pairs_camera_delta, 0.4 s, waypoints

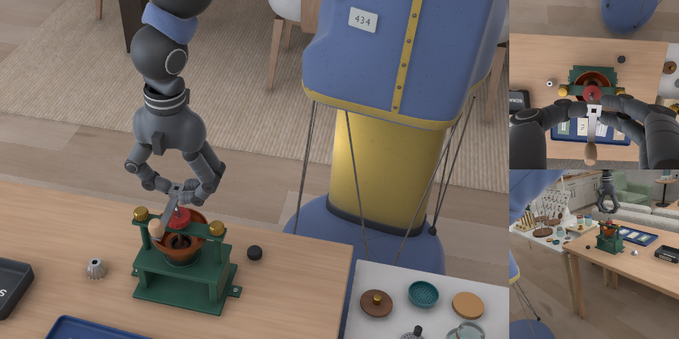R -126 38 989, 1 74 67, 97 17 -20, 16, tips 0 -20 158, 15 17 159, -15 19 160. Camera 925, 0 -74 -67

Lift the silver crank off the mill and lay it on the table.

position x=+62 y=+10 z=-26 rotation rx=+0.1 ry=+6.6 rz=+5.7 grip=-15 thumb thumb_x=+0 thumb_y=+11 thumb_z=-5 index index_x=+0 index_y=-9 index_z=-3 middle middle_x=+0 middle_y=-10 middle_z=-5
